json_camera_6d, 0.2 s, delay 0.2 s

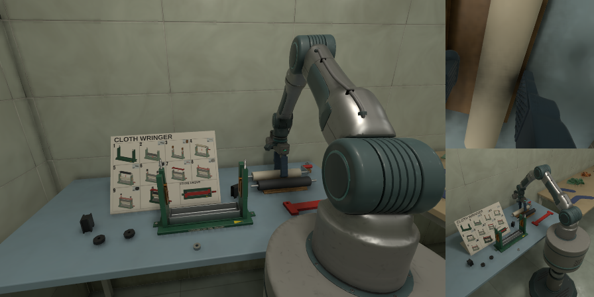R 274 107 1029, 2 95 32, -14 -32 94, 64. Base. Camera 481, -2 -94 -33
{"arm": {"position": [0.274, 0.107, 1.029], "rotation": [-0.990, 0.060, -0.129, -0.142, -0.318, 0.937], "gripper": 0.064}, "base": [0.000, 0.000, 0.000]}

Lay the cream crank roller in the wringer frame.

{"arm": {"position": [0.274, 0.118, 1.029], "rotation": [-0.990, 0.061, -0.129, -0.142, -0.320, 0.937], "gripper": 0.064}, "base": [0.000, 0.000, 0.000]}
